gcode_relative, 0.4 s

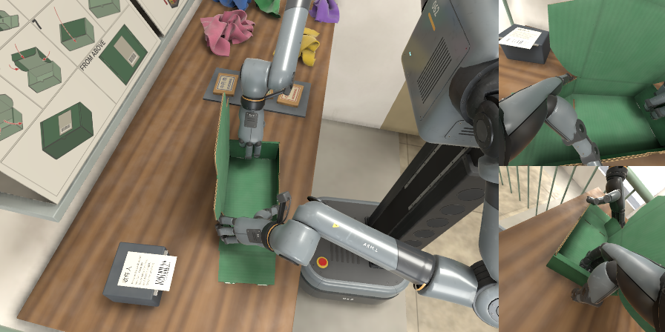R 462 -9 51, 2 -20 -98, 3 98 -20, 35, tips 16 21 123, 26 73 124, 6 72 124, -13 38 60. L 448 210 49, -2 -73 -68, -94 -22 26, 96, tips 17 37 106, 32 -130 106, 6 -131 107, -21 -131 104. Base. Camera 425 581 808, 5 -56 -83, -99 -11 2

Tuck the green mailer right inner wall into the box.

T1 G91 G1 X-0.8 Y-0.1 Z1.6 A-8.5 B0.2 C0.3 S35.3
T1 M100 (ring) 0.0 2.0 2.4
T2 G91 G1 X0.7 Y-0.3 Z0.5
M100 (base) 0.0 0.0 0.1
